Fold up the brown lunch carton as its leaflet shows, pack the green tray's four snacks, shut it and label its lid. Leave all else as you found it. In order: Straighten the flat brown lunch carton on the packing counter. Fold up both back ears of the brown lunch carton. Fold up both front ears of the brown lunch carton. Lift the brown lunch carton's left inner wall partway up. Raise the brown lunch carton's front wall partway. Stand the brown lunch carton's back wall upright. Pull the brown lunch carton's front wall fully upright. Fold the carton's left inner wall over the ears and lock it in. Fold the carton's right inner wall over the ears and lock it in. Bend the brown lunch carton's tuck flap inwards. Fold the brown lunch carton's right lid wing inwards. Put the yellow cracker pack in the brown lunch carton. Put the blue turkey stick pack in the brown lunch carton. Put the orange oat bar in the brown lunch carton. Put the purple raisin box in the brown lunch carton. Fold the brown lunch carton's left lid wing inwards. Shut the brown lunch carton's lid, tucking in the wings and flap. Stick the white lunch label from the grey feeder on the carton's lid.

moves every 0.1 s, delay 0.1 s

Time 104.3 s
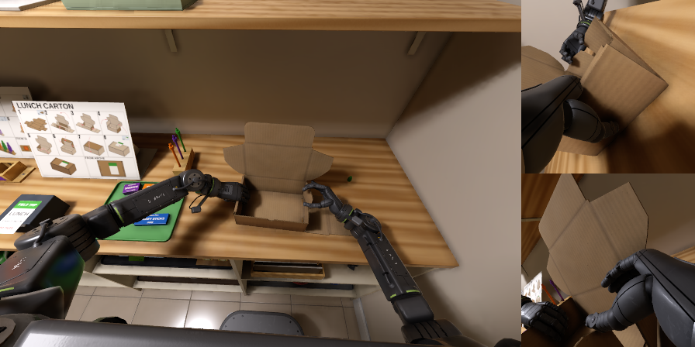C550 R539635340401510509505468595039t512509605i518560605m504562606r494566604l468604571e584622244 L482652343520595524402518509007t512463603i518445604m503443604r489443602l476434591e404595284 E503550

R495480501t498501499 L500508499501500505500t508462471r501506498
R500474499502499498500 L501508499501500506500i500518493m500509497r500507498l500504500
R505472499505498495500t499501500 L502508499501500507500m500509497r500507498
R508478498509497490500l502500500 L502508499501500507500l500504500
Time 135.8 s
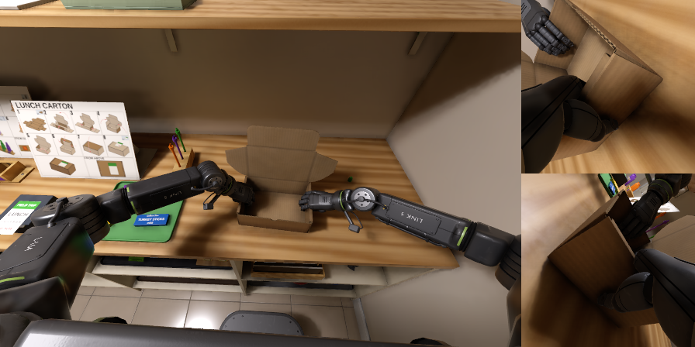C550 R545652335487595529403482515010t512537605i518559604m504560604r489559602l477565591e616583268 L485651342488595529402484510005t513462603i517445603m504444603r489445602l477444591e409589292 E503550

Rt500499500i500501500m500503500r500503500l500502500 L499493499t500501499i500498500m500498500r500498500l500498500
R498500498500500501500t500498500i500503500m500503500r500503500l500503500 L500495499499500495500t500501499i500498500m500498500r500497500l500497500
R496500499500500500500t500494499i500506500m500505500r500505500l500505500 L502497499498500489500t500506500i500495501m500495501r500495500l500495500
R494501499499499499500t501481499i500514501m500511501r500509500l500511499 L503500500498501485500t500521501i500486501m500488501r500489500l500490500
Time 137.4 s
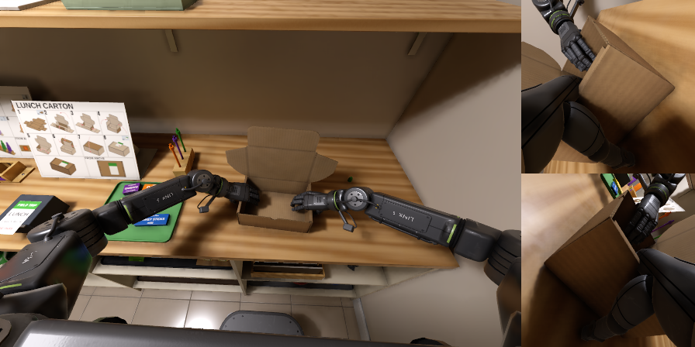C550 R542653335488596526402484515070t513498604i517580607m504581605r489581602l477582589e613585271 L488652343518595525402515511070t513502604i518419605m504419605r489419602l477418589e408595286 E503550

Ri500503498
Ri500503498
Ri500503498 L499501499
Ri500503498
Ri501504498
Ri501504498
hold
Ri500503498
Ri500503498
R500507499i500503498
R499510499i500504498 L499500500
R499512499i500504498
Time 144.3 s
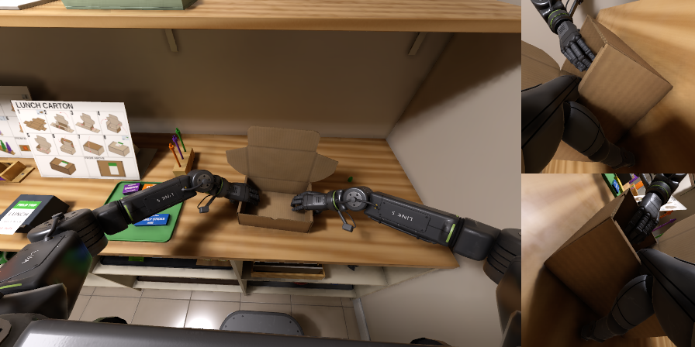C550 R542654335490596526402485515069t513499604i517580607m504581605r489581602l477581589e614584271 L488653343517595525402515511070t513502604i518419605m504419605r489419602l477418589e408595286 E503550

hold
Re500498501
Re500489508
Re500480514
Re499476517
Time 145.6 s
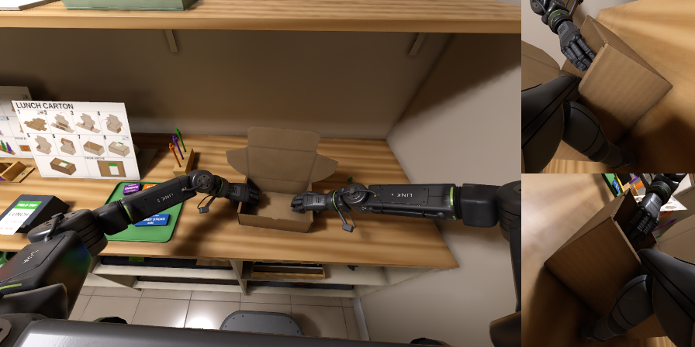C550 R542654335490596526402485515069t513499604i517580607m504581605r489581602l477581589e610566285 L488653343517595525402515511070t513502604i518419605m504419605r489419602l477418589e408595286 E503550

Re497498504
Re497500503
Re497499503
Rt500502500i500505499m500499500r500499500l500499501e497499503 Lt500497500i500501500m500501500r500501500l500501501
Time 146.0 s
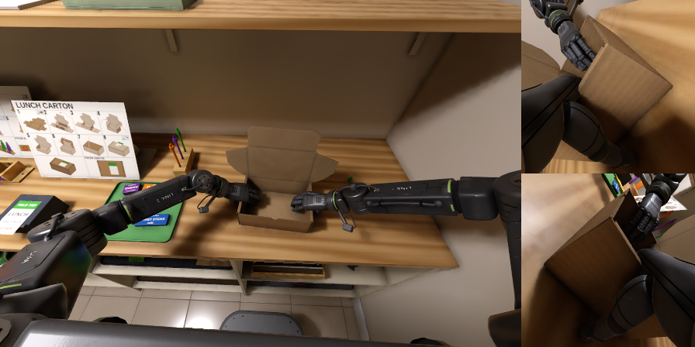C550 R542654335489596526402485515069t513499604i517580607m504581605r489581602l477581589e608562287 L488653343517595525402515511070t513502604i518419605m504419605r489419602l477418589e408595286 E503550

R504498499i500503498m500497500r500498500 L501497499t500494500i500504500m500505500r500504500l500504502
R505491498r500498500 L501493499t500494500i500504500
R506477498i500500499 L502492499500500501500t500494500i500504500m500505500r500504500
R504462498i500497500 L502494498500500503500t500494500i500504500m500505500r500504500l500504501
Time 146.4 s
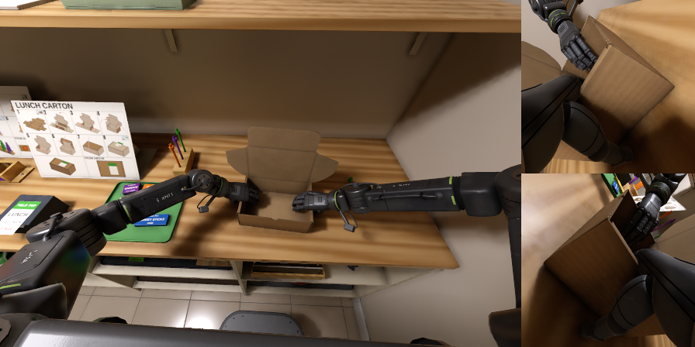C550 R543651334489596527402485515067t513500604i517582605m504578605r489579602l477580590e609558286 L488651342517595525402515511060t513496604i518423605m504424605r489423602l477422591e407594285 E503550

R502450499501502502500 L501497498501500504500t500494500i500504500m500505500r500504500l500504501
R500444500502505504500 L500499498501500505500t500495500i500504500m500505500r500504500l500505501
R497448502503509508500 L499499499501500505500t500495500i500504500m500505500r500505500l500506500
R495456505504513511500 L500499499501500505500t500495500i500504500m500505500r500505500
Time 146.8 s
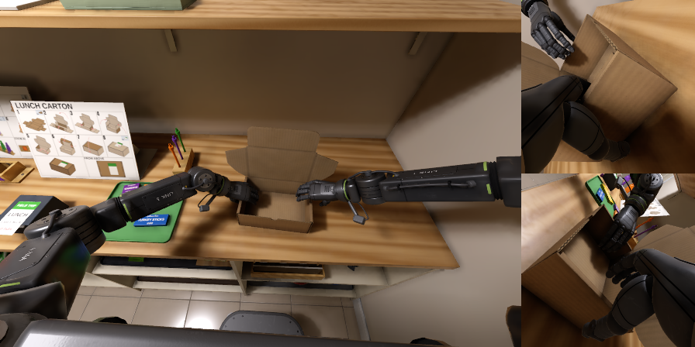C550 R543633335486595530404480520065t513501604i517579606m504578605r489579602l477580590e613546282 L488651342512596525401509511048t513490604i518428605m504430605r489428602l477428592e407593287 E503550

R494465506504516514500 L501500499501500505500i500505500m500505500r500505500l500504500
R493470507505517515500 L501499499501500505500t500496500i500505500m500505500r500505500l500505500
R493472507505517515500 L500499499501500505500i500505500m500505500r500505500l500505500
R494473507506518514500 L500499499500500505500t500497500i500505500m500505500r500505500l500505500
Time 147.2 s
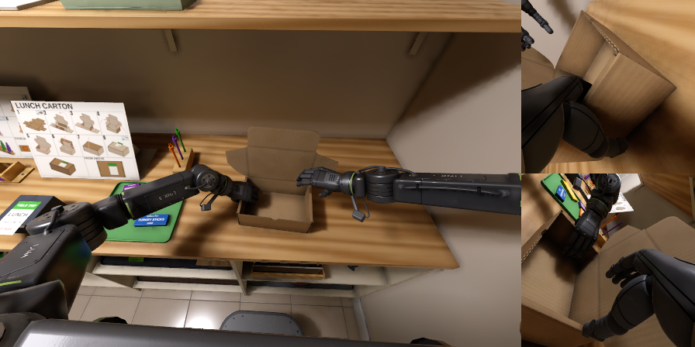C550 R540621338477590538415463536065t513501604i517579606m504578605r489579602l477580590e620553272 L488651342506596527401503511038t513485604i518434605m504436605r489434602l477435592e407592288 E503550

R494474507506518514500 L500500499500500506500t500497500i500505500m500505500r500505500l500505500
R494474507506518515500 L500500499501500506500t500497500i500505500m500505500r500505500l500505500
R494474507506518515500 L500499499501500505500t500496500i500506500m500505500r500506500l500505500
R494474507506518515500 L500499499501500505500i500506500m500505500r500506500l500505500
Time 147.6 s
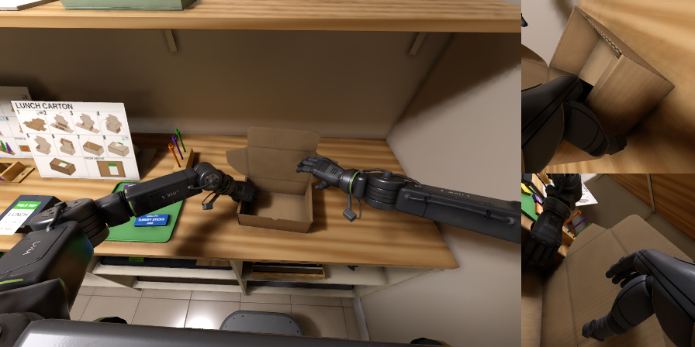C550 R537611341472583549432447550065t513501604i517579606m504578605r489579602l477580590e623567264 L487651342499596527401496511028t513482604i518440606m504442605r489440602l477440592e409591290 E503550

R493474507506518515500e494537489 L500499499501500505500t500496500i500506500m500505500r500506500l500505500
R492474507506518515500 L500500498501500505500t500496500i500506500m500505500r500506500l500505500
R492473507506518515500 L500499499501500505500t500496500i500506500m500505500r500506500l500505500
R493473507506519515500 L500499499501500505500t500496500i500506500m500505500r500506500l500505500
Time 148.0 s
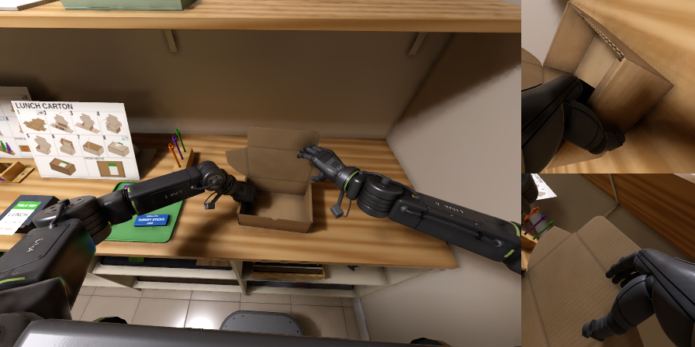C550 R535602344470574560454433559065t513501604i517579606m504578605r489579602l477580590e621579261 L487651342493596528401490511018t513477604i518447606m504448606r489447602l477446592e410590291 E503550

R492473507506519515500 L499501499500500504500t499496500i500506500m500506500r500506500l500505500
R491474506506518515500 L500503499t499496500i500506500m500506500r500506500l500505500
R491474506506518515500 L500504499t500495500i500506500m500506500r500506500l500505500
R491474507506518515500 L500504499t501495499i500504499m500502499r500506500l500506500
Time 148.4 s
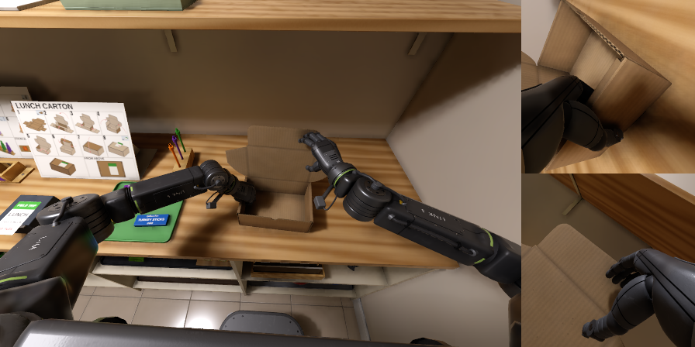C550 R532592347472564572481423561065t513501604i517579606m504578605r489579602l477580590e615588264 L487651342490595528402486511008t512474605i518453606m504454606r489454603l477452592e411590292 E503550

R491474507506518515500 L499505499t503478491i499512494m500505496r501504498
R491474507506517514500e469524520 L499506499t505463479i498520489m500509494r501507497
R493481505504513510500 L499506499t507459472i498523486m501511493r502509496e501499502
Lt507460473r501507497l501502499
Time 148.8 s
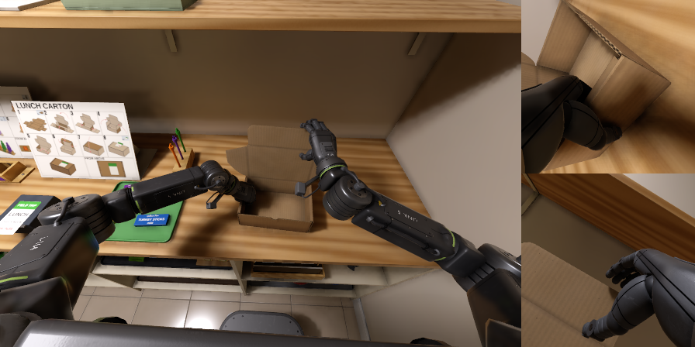C550 R530583350477555580507419558065t513501604i517579606m504578605r489579602l477580590e605597270 L488651343490595528402487512004t513471604i518455605m504455604r489455603l476456592e411590293 E503550

Lt507461474r501508496
hold
Li498521488
R500500500500500500500
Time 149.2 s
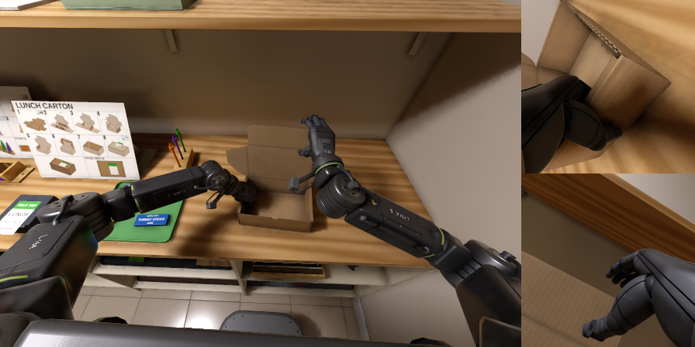C550 R530582350478554581509418557065t513501604i517579606m504578605r489579602l477580590e604597271 L488652343491595528402487512004t513471604i518456605m508455604r488456602l477457591e411589293 E503550

R498503505
R496506512500500499500
R494509518
R493510520500499499500
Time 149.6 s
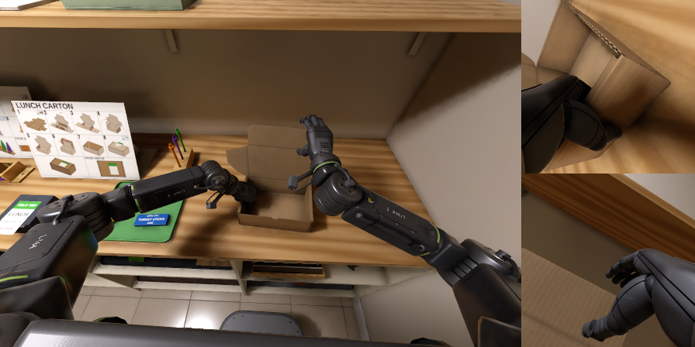C550 R529584354479554581509418557065t513501604i517579606m504578605r489579602l477580590e602598272 L488652343491595528402487512004t513471604i518456605m508455604r488456602l477457591e411589293 E503550

R493510520500499499500
R494510519
R495507513501500499500
R497504507
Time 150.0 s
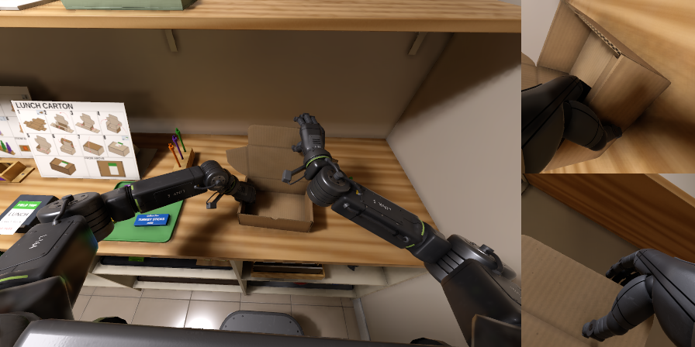C550 R526588361479554581508418557065t513501604i517579606m504578605r489579602l477580590e598600275 L488652343491595528402487512004t513471604i518456605m507455604r488456602l477457591e411589293 E503550

Lm497511494r502508496l502502499
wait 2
R500500499t499505500i500497500m500496500r500496500l500490502
R500501498t499511500i500492500m500490500r500490500l500485502
R500502497501500500500t500513500i500490500m500488500r500488500l500484501
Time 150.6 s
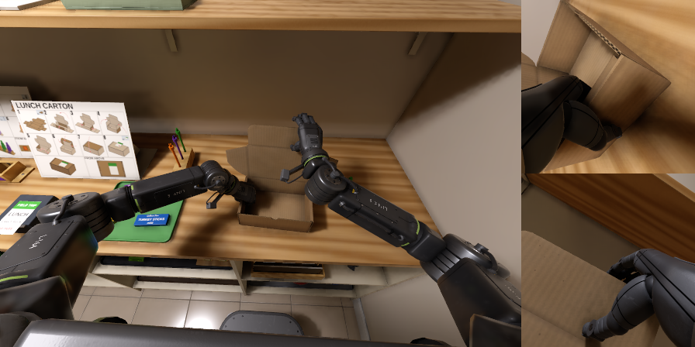C550 R526588361479554581507418556062t513502604i517577606m504576605r489577602l477575591e598600275 L488652343491595528402487512004t513471604i518456605m507455604r488456602l477457591e411589293 E503550

R500502495504500499500t500512500i501490500m500488500r500488500l500489500
R500503494506500499500t500498500i501490500m500488500r500488500l500495500
R499504494508500499500i500489500m500495500r500495500l499500500e500505493
R499505494509500499500i500494500m500495500r500495500l500501500e499507492
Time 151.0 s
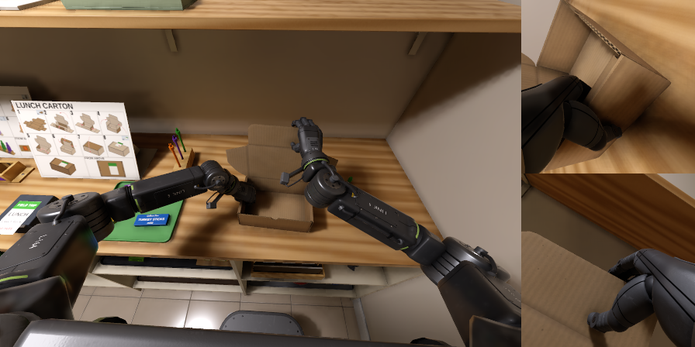C550 R526589360480550584507415553040t513511605i518565606m504561606r489562602l477563592e598602272 L488652343491595528402487512004t513471604i518456605m507455604r488456602l477457591e411589293 E503550

R499506493510500499500t500508499i500496499m500498499r500496500l500499500 Lt508460473m497512493r503509496
R499507492512500499500t502529495i500488497m500493498r500495500
R499509492513500499500t504544485i499479493m500490496 Lm498511495
R499510492514500499500t504544482i499476492m500489496l500495500 Lm500506498r501508496
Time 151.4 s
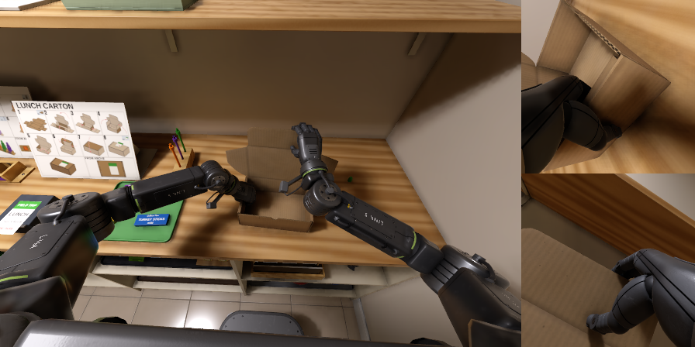C550 R526590358480540590505409541027t514518604i518559605m504556604r489557602l477565591e598605269 L488652343491595528402487512003t513471604i518455605m503455604r491456602l477457591e411589294 E503550

R499511494515500499500t503532484i499478492m500491497l500493500
R499510494516500498500t500515494i499484495m500492499r500494500l500497500 Lm500508497r500507496
R500509494517500498500t498506499i499489498m500494500r500491500l500498500 Lt507461474m501507497
R500510494517500498500t497498502i500494500m500497501
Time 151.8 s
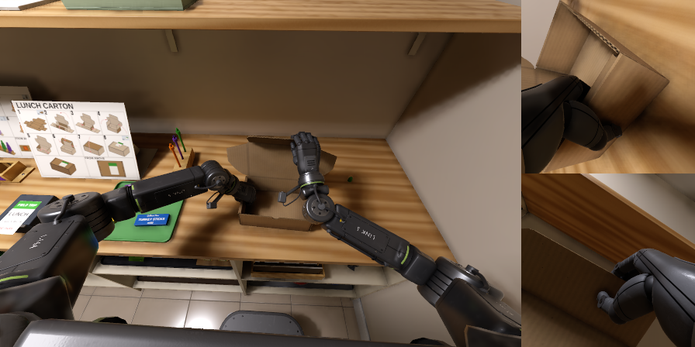C550 R526593355481524595503403525000t516537599i517549603m504547602r489553602l477559591e596609265 L488652343490595528402487512003t513471603i518455605m503455605r490456602l477457591e411589293 E503550

R500509496516500498500t496492503i501498500m500499500
R500508497514500498500t496489503i501500500m500501500
R500506498512499499500t497489503i500501500
R499504498508499499500t500494502i500501501m500503502
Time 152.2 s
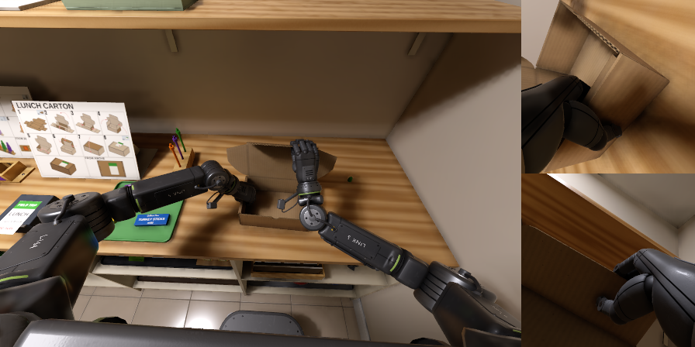C550 R526595354482507598501400507007t512529603i518550604m503547603r490547602l477559591e594610265 L488652343490595528402487512003t513471603i518455605m504455605r490456602l477457591e411589294 E503550

Rt501493502i500509502m500511502r500513500l500501501
Ri500510502r500514500
Ri500509500r500511499l500501500
Ri500503500r500503499
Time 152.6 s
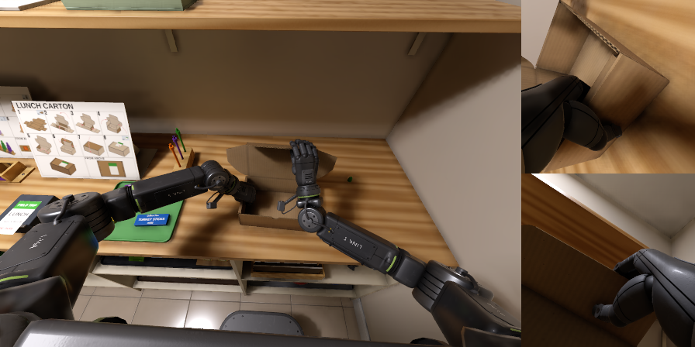C550 R525595353481502598500400502024t512521605i518559606m503557605r489558602l477562592e594610265 L488652343490595528402487512003t513471603i518455605m504455605r490456602l477457591e411589294 E503550

R500500500500500500500i500499500r500499500 L500500500500500500500
Ri500497500l500498500
hold
hold
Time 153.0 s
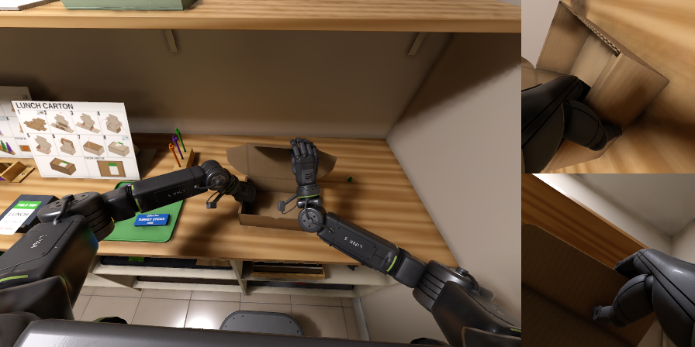C550 R525595353481502598499400502026t512520605i517559606m503558605r489559602l477562591e594610265 L488651343491595528402487512003t514471603i518455605m504455605r490456602l478457591e411589293 E503550

Rl500497501 Lm500508496l500501500
hold
R497508493497500502500t500494500i500506500m500506500r500506500l500503500
R494519485494500503500t500492500i500508500m500509500r500509500l500506500
R492523480489500503500l500507500
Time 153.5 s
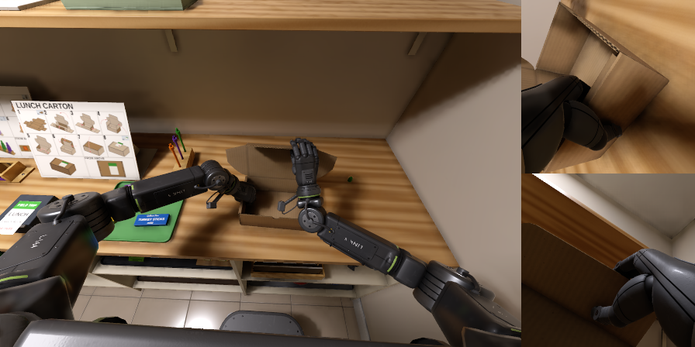C550 R525596352481504598500400504030t512518605i518561606m503561605r489561602l476564592e594611263 L488651343491595528402487512003t514471603i518455605m503455605r490456602l477457592e411589293 E503550

R494519482486500503500m500504500r500504500l501505500
R496513486486500503500l502503500
R497511489488500502500i500501500
R498511491490500502500l502500500
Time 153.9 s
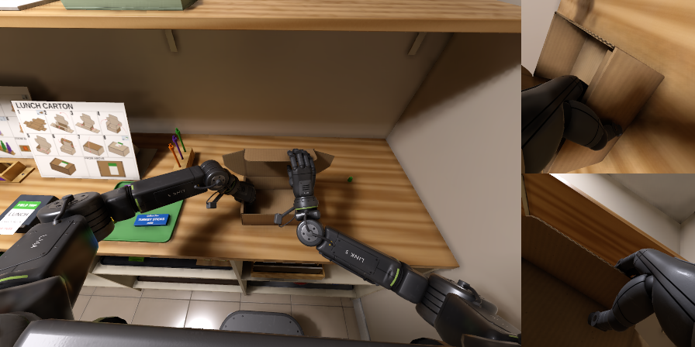C550 R523603346481518596503402519041t512512605i518566606m503567605r489567602l476572592e594613258 L488651343490595528402487512003t514470603i518454605m503455605r490457601l478458591e411589293 E503550

R498513493490500502500
R499514495489500502500l501499500 Lt505462475i498523487m501507497r500505498
R499515497488500502500i500497500m500496500r500497500l500497500
R499515499489499501500r500496500
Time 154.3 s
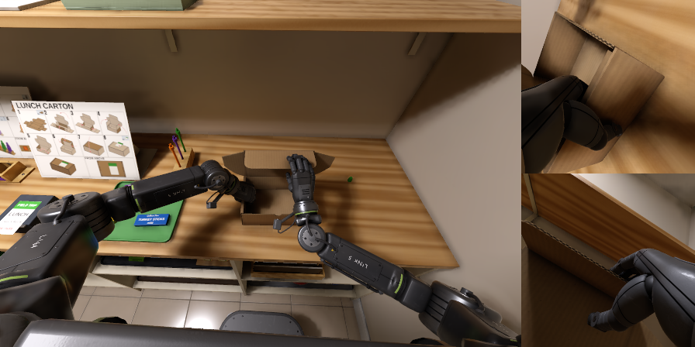C550 R523607344481529594505405531045t512512605i517569606m503570606r489570602l478571592e595614255 L488651343490595528402487512003t514470603i518454605m503455605r490457601l478458591e411589293 E503550

R499514500490499501500i500497499m500495499r500495499l499498500 Lm500508496r501506497
R499511500492499501500m500493499
Rm500492499r501494499
R500497498498500500500i500501501m500492499r501494500
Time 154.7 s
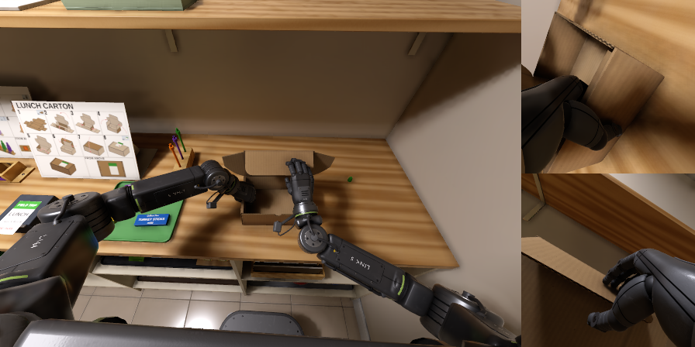C550 R523611343480539590506409541043t512512605i517565605m503570606r489569602l477569592e595614255 L488651343490595528402487512003t514470603i517454605m503455605r489457601l478458591e411589293 E503550

R500487495500500500500i500501501m500492499
R500480491502500500500r500497500 Lt505462475i498524486m501507497
R499478488504500500500e504497501
R499473487504500500500r499500500
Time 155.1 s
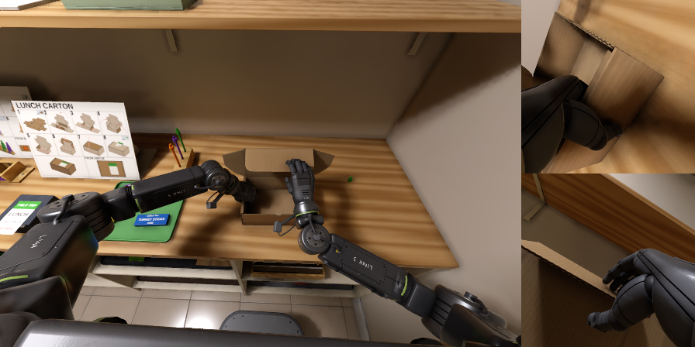C550 R523607341480538590505408540041t512512605i517566606m503564605r490564602l477569592e596613254 L488651343490595528402487512003t514470603i518454605m502455605r489457601l478458591e411589293 E503550

R498467487
R499465480501500501500m501499500r500502500
R500470468499500502500m501501500r500503500
R508481467497500507500m500503500 Lt504462475m501507496
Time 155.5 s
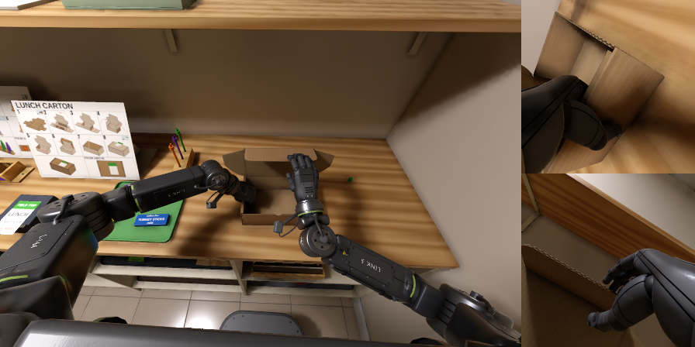C550 R522596336480536591506407537040t512512605i517566606m504562605r489565602l477569592e598612253 L488651343491596528402487512003t514470603i518454605m502455605r489457601l478458591e411589293 E503550

R519493475494499513500m500504501e519491482
R528502486491499517500e525485481
R532506492490498519500m500502500e528480481
R533507494490498519500e527479480
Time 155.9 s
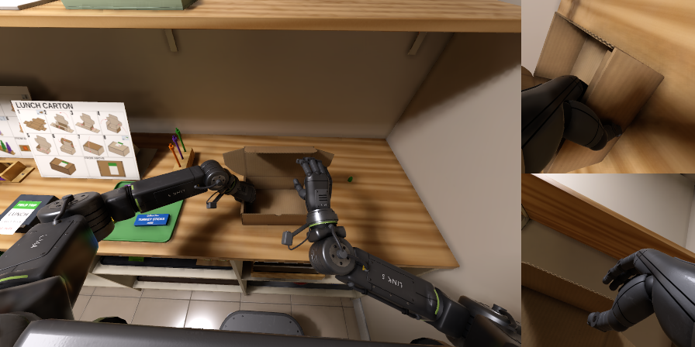C550 R529594328473540588519413545041t512512605i517566606m504566606r489567602l477569592e606608246 L488651343491596528402487512003t514470603i518454605m502455604r489457601l478458591e411589293 E503550

R533507495490498519500e527476481
R532507495490499519500e526474482
R531508497490499519500e525472484
R530508499490499519500 Lt503463475
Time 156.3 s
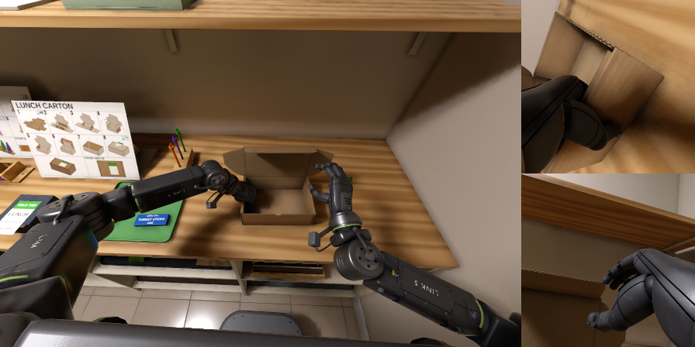C550 R540596326461542582537426556042t512512605i517566606m504567605r489567602l477569592e615599240 L488651343490595528402487512003t514470603i518454605m502455604r489457601l478458591e411589293 E503550

R529508503490499519500
R527508508490499519500
R526509512490499519500
R524510516490499519500
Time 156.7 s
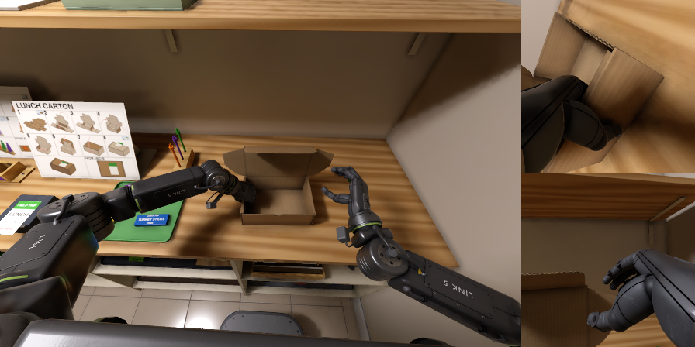C550 R549599327449541576551444565042t512512605i517566606m504567605r489567602l477569592e622590236 L488652343490595528402487512003t513470603i518454605m502455604r489457601l478458591e411589293 E503550

R522510520490499519500
R521510522490499519500
R520509524490499519500
R520510524490498519500
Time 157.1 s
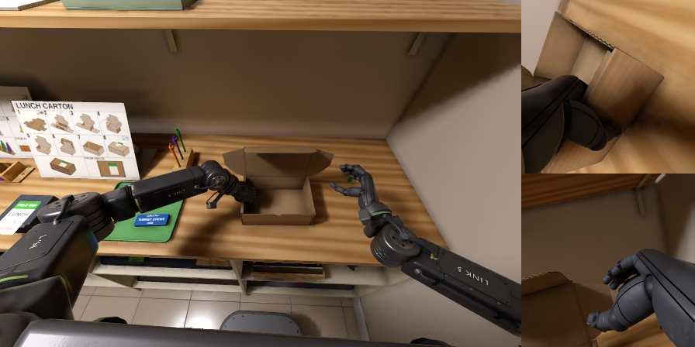C550 R557603334438537570561466572042t512512605i517566606m504567605r489567602l477569592e624586237 L488652343490595528402487512003t513470603i518454605m502455604r489457601l478458591e411589293 E503550

R520510524490498519500e497505502
R520510524490499519500e495509502
R520510523490499519500e494510504
R515507518493499514500e496507505
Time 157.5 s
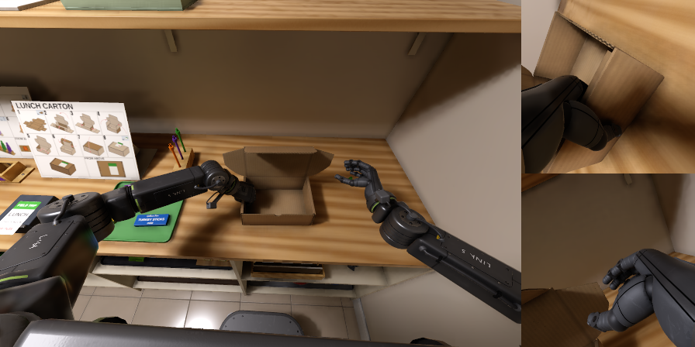C550 R564607343429529564564490576042t512512605i517566606m504567605r489567602l477569592e622588238 L488652343490595528402487512003t513470603i518454605m502455604r489457601l478458591e411589293 E503550

R508503509496500508500 Lt502463476
hold
hold
hold
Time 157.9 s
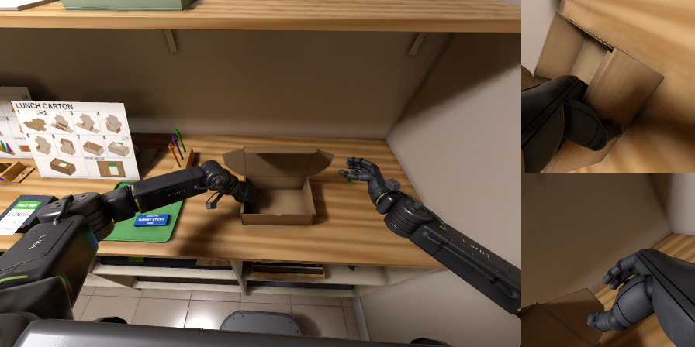C550 R567608347426525562564501577042t512512605i517566606m504567605r489567602l477569592e622589238 L488652343490595528402487512003t513470603i518454605m502455604r489457601l478458591e411589293 E503550

hold
hold
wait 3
R493501516500494499500t500496499i500504499m500504500r500504500l500504500
R487502531501489499500
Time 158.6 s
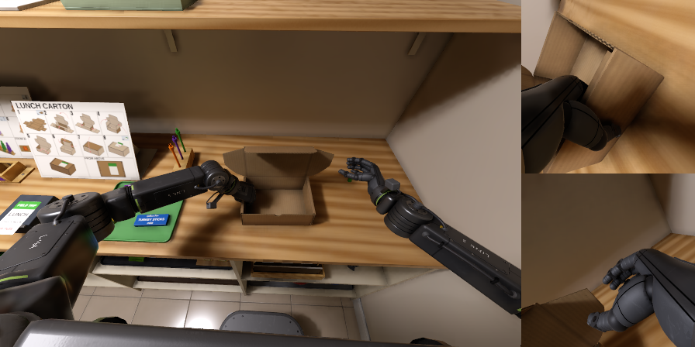C550 R566608348425526561563501577043t512512605i517567606m504567605r489568602l477569592e622589240 L488652343490595528402487512003t513470603i518454605m502455604r489457601l478458591e411589293 E503550

R479503537501489499500t500496500i500504500
R475505532500493499500
R474506523
R476506516
